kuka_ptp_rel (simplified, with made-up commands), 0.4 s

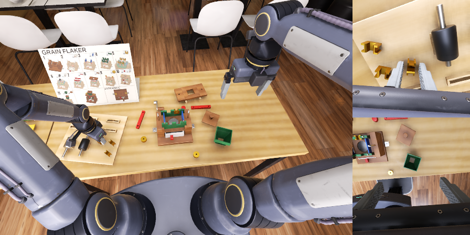R joints 7 0 15 102 -20 81 12, 365 -255 332, 0 0 -100, 0 -100 0, 110. L joints 12 36 -8 113 -31 28 -26, 402 313 27, 0 0 -100, 57 82 0, 29. Torso joints 494. Base. Camera 41 -7 734, 53 -6 -84, -11 -99 0

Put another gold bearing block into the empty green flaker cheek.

L: PTP_REL {A1 -0.12, A2 -0.01, A3 -0.01, A4 0.04, A5 0.03, A6 0.10, A7 0.11}
L: GRIP(2.3)
